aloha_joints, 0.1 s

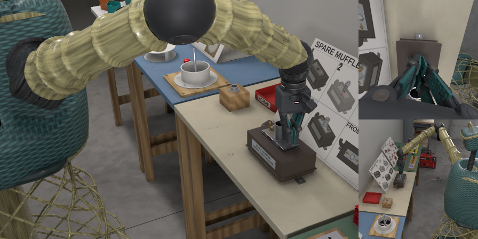R joints 142 52 19 111 -68 -58 -43, 668 -425 118, 0 0 -100, -97 23 0, 3. Torso joints 662. Base. Camera 44 -1319 812, 28 82 -50, 93 -37 -7
[2.482, 0.906, 0.333, 1.929, -1.180, -1.019, -0.758, 0.02, 0.662, 0.000, 0.000, 0.000]

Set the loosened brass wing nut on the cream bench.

[2.460, 0.945, 0.388, 1.930, -1.220, -1.064, -1.212, 0.00, 0.661, 0.000, 0.000, 0.000]
